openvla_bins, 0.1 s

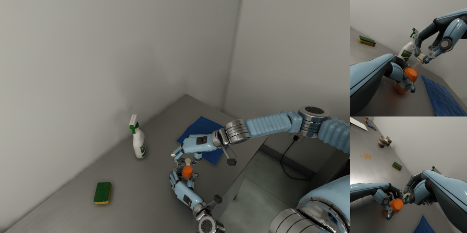R 50 178 848, 4 70 71, -99 -8 13, 16, tips 16 72 126, 25 102 127, 7 107 127, -10 65 57, -22 63 51. L 59 239 911, 42 -37 83, 89 33 -31, 47, tips 15 -58 128, 25 -122 127, 7 -123 127, -11 -122 122, -28 -120 106. Camera 873, -3 -70 -71

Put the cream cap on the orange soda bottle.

127 128 128 129 150 151 3 128 128 128 128 128 128 128 128 128 128 128 128 128 128 128 128 128 128 128 128 128 78 128 128 128 128 128 128 128 128 128 128 128 128 128 128 128
